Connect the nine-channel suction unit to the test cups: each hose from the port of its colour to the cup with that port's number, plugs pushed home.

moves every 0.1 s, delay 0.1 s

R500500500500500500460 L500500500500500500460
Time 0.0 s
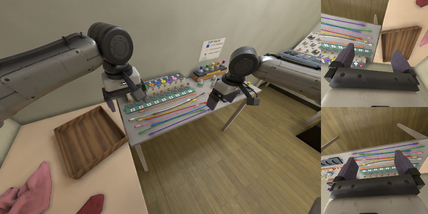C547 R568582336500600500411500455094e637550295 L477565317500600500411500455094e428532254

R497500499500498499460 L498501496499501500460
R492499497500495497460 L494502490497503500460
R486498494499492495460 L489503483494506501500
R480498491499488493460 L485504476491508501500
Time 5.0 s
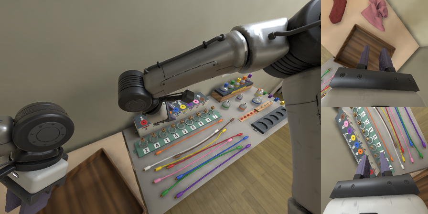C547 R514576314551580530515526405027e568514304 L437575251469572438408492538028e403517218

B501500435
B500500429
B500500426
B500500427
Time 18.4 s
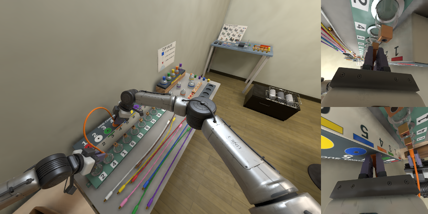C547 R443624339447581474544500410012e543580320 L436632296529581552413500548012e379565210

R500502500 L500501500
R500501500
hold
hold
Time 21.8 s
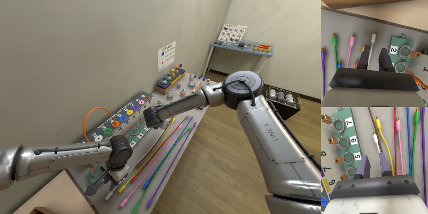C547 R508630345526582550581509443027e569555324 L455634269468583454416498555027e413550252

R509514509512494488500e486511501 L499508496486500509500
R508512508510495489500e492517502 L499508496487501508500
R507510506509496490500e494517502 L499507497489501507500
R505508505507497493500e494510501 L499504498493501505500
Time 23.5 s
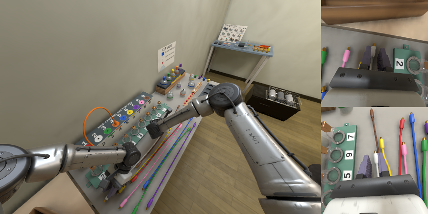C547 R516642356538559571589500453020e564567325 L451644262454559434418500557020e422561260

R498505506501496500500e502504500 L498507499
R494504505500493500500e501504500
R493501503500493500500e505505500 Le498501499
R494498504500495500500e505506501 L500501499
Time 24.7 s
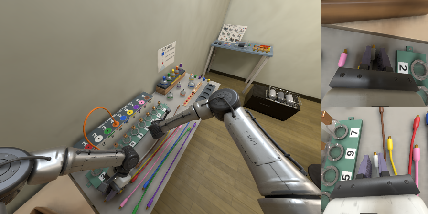C547 R513648360530559575593500463020e566574325 L450648261454559434418500557020e421564260

hold
hold
R501501500
hold
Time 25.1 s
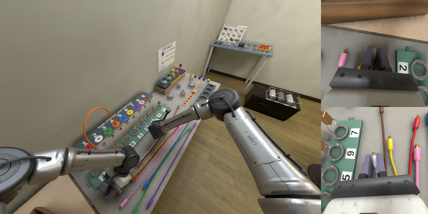C547 R513648360530558575593500463012e567574325 L450648261454559433418500557013e421564260

hold
hold
R500499499497501502500 L500498500503500498500
R500496498495502504500 L500495499506500495500
R499491497492504507500 L499491499509500493500e480492487
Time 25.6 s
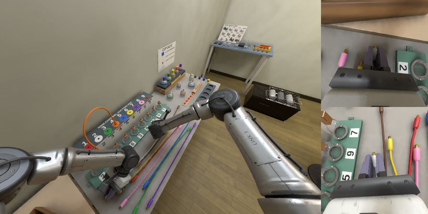C547 R513648360530560574593500463012e567574325 L450648261454560434418500557012e421563260

R499488497489505510500 L499489499511500491500e472494481
R498487497487506511500 L499487500513500490500e472490479
R499487496486506511500 L500486500514499489500
R498485495486506512500 L500485499514499489500
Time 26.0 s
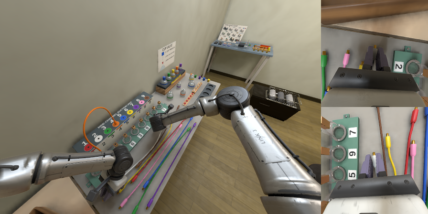C547 R513643359526574562590505456012e573571325 L449643260463575445418501557012e410559252

R498485495486506512500 L499486499514500489500
R498485495486506511500 L499486499513500489500
R498486496486506511500 L500485499513499489500
R497486496487506512500 L500485500514499489500
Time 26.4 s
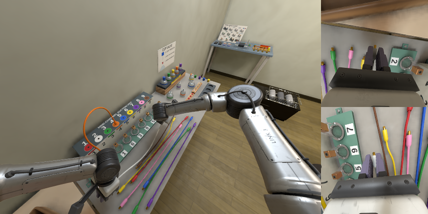C547 R512637356517589543584510446012e581569325 L449637260476590463418502557012e400554241

R497485495487506512500 L500485500514500489500
R496485492487506512500 L500486500514500489500
R494486489487506512500e511499498 L500486501514501489500
R491488484487506512500e509499498 L501487502513501489500e482498470
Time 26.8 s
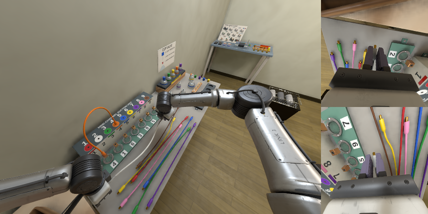C547 R511630354504597523577512437012e587569324 L449631260491598483418503557012e391551228

R488488481487507513500 L502488503513501489500e485499472
R487488480487507513500 L502489504514502489500
R486489480488506513500 L502489504514502489500
R484489479488507513500 L499489504514502489500
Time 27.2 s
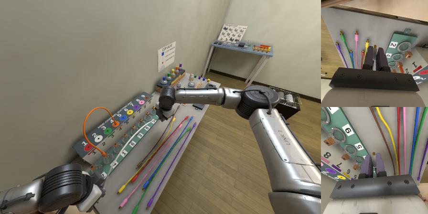C547 R506625346487599504568512427012e591569323 L450625261507600503420504559012e384551215

R480489479488508512500 L494490504513502490500
R474488481488509512500 L486491502513502490500
R468489483488509512500e489503502 L478491502513502490500
R461490484489511511500 L470492502512503491500
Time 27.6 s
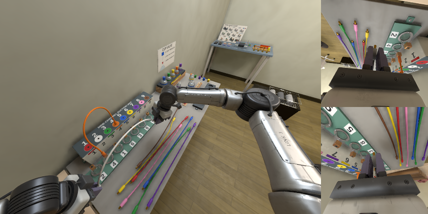C547 R498620338469594490557510418012e592572323 L447621263522595523422503563012e378556200

R456490485490512510500 L464494503511503492500
R451491485490511509500 L462497506511503492500
R448493485492510508500 L464499511510503493500
R447497486494509506500e460502503 L471502519507502495500
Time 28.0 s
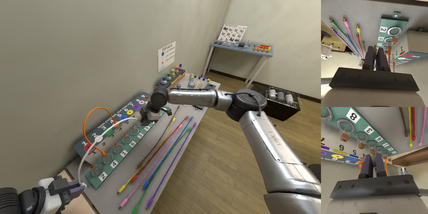C547 R480616330453586481542503409012e582574325 L433618264535586537425502566012e374563179

R447499486496507504500e457499501 L479505525504502497500e500501509
R448501487498505502500e454499499 L486507526
R450502487499503501500 L492506524502501499500
R453503487500502501500 L498506519
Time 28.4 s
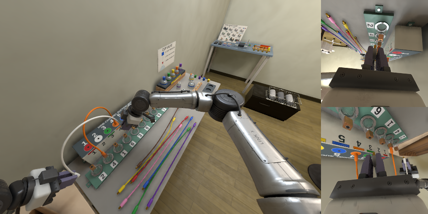C547 R457615324446582481531498405012e563574325 L423619273541581542427501569012e374565179

R456503488500502501500 L503506515
R459503489 L506506511
R461503489500501500500e462499488 L507505509
R470504491 L506505506
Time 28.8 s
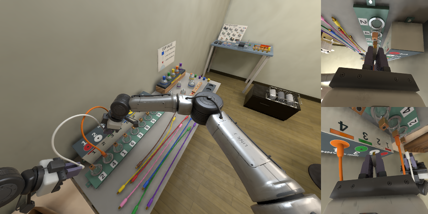C547 R438615318445581481529498404012e545575321 L423621280541580543428500569012e374565186

R480505495 L504505504
R490508498 L503508502
R496507498 L502507501
R498506500 L501505500
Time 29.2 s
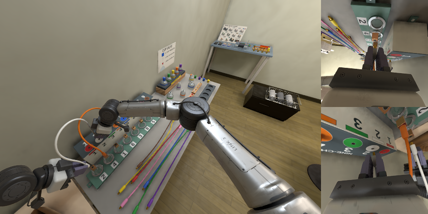C547 R428620315445581482528498404012e535578317 L425626282541580543428500569012e374566190

L500503500
R500501500
hold
hold
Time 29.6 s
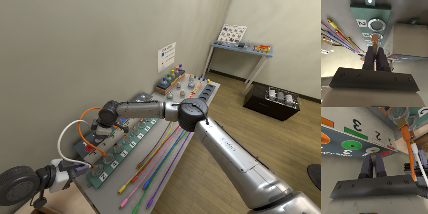C547 R428622315445581482528498404012e535579317 L425628282541580543428500569012e374567191

R500499501501501501500 L502501500500501500500
L503502501
R500501501 L503503501
R500503500500500501500 L501504500499500500500
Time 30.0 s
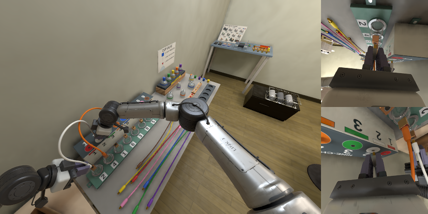C547 R428621315444581483528499404012e535579317 L426628282542580543428500570012e375567191

R500504500 L500504500
R500504500 L500504500
R500504500 L500504500
R500505499500500499500 L500505500
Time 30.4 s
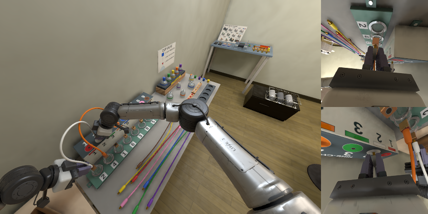C547 R428623316443581483528499404012e535580317 L426630282542581542428501570012e375568192

R501506499 L500506499
R501508499 L500507498499500501500
R501506499500500499500 L501506498
R501505499 L501505498
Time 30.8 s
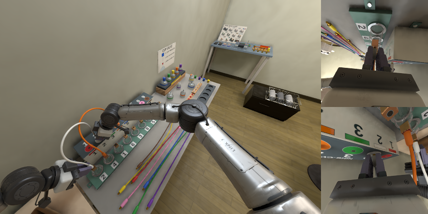C547 R428625316443581483528499404012e535581317 L426632282541581542428500570012e375569192

hold
hold
R502508498500500498500 L501507498
R503510498 L502510497498500501500
R504512497501500497500 L502512496497500502500
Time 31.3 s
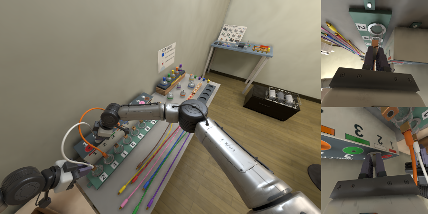C547 R428625316444581483527499404012e535581317 L426632282541580542428500570012e375569192

R504513497 L502512495
L502511495
R502510497 L502508496
R501505498499500499500 L501502498499500500500
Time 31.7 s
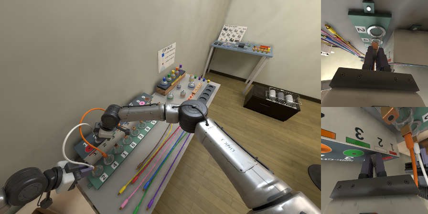C547 R428626315444581484527500404012e536582317 L426634282540581542428500570012e375570192

R500499499499500501500 L500497500500500499500
R499498499 L500495500
hold
L500495500501501499500
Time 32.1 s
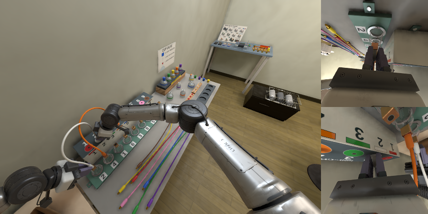C547 R428626316444581484527500404012e535582317 L426633282541581542428501569012e375569193

hold
hold
L500498500
L500500500501500499510
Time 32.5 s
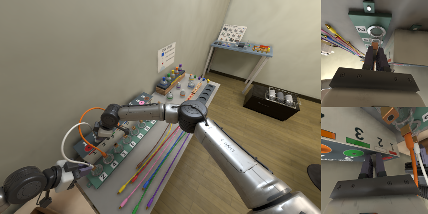C547 R428626316444581484527500404012e535582317 L426633282541581542428501570012e375569193

L500500500500500499506
hold
hold
hold
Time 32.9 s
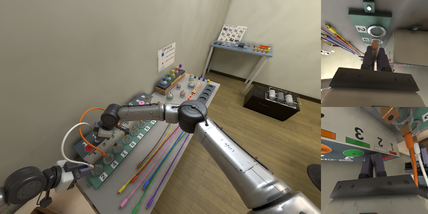C547 R428626316444581484527500404012e535582317 L426633282542581542428501570020e375570193

hold
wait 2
L500495500501500501500
L500490500
L500489501500500501500e500493499
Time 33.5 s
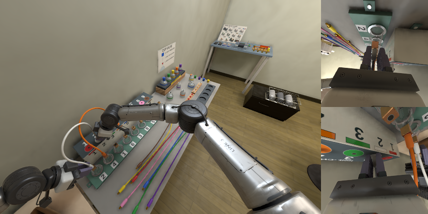C547 R428626316444581484527500404012e535582317 L426632282541581542428500570018e375570192

L500492501e500493500
Le500496500
hold
hold
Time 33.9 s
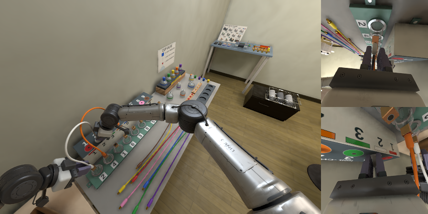C547 R428625316444581484527500404012e535581317 L426629283541581542428500570018e375567192

L499499500500500500482
hold
hold
hold
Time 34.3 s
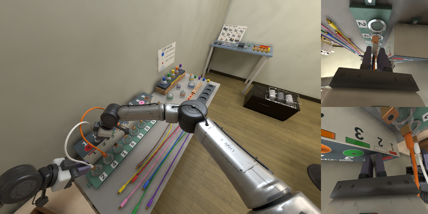C547 R428625316444581484527500404012e535581317 L426628283541581542428500570014e375567192

hold
L500501500
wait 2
L501504498500500501500
L501507497499500502500
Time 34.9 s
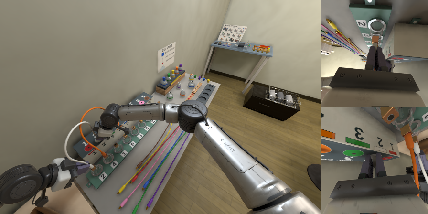C547 R428625316444581484527500404012e535581317 L426628283541581542428500570005e375567192

L502510497498500502500
L502511497
L502512497497500501500
L502510497
